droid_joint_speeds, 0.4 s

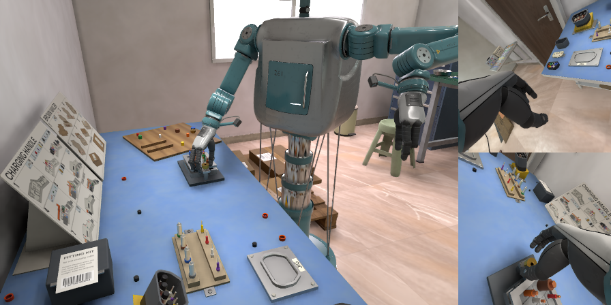R joints 31 12 -43 94 5 -78 39, 506 -77 72, 0 0 -100, 100 9 0, 46, tips 15 16 125, 24 77 125, 6 78 126. L joints 71 101 -76 123 56 -62 64, 378 498 248, 0 0 -100, -87 -50 0, 26, tips 15 -18 124, 15 -75 125, 7 -43 74. Torso joints 425. Base. Camera 1182 685 554, -67 -63 -39, -68 73 -2

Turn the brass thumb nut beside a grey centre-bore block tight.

[0.17, -0.06, -0.04, -0.29, 0.07, 0.12, 0.00, 0.52, 0.000, 0.000, 0.000, 0.000, 0.000, 0.000, 0.000, 0.000, 0.000, 0.00, 0.00, 0.00, 0.00, -0.01, 0.00, 0.01, 0.73, 0.000, 0.000, 0.000, 0.000, 0.000, 0.000, 0.000, 0.000, 0.000, 0.001, 0.000, 0.000, 0.000]
